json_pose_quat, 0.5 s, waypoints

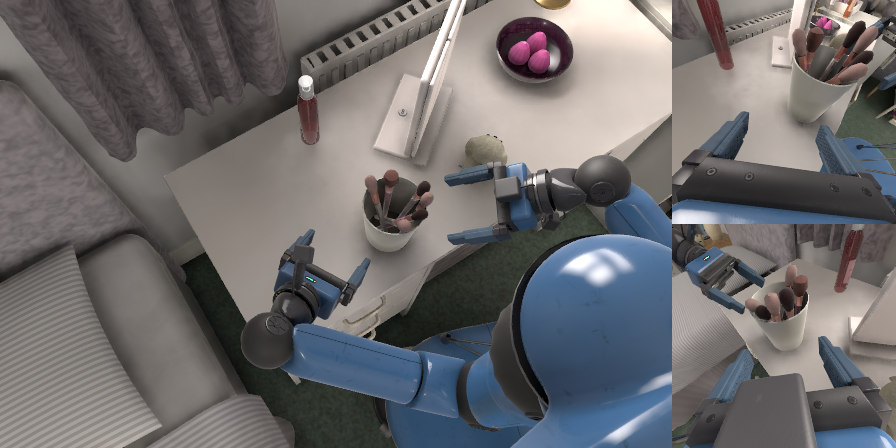R 362 149 115, 18 84 -52, 98 -21 0, 94. L 334 357 85, 64 -54 -55, -64 -77 0, 94. Camera 50 411 982, 35 -7 -93, -19 -98 0
{"right": {"position": [0.362, 0.149, 0.115], "rotation": [0.309, -0.678, -0.546, -0.383], "gripper": 0.094}, "left": {"position": [0.334, 0.357, 0.085], "rotation": [0.161, 0.828, -0.302, 0.445], "gripper": 0.094}}

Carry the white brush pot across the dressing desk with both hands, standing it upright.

{"right": {"position": [0.360, 0.139, 0.126]}, "left": {"position": [0.331, 0.368, 0.088], "rotation": [0.155, 0.835, -0.288, 0.443]}}
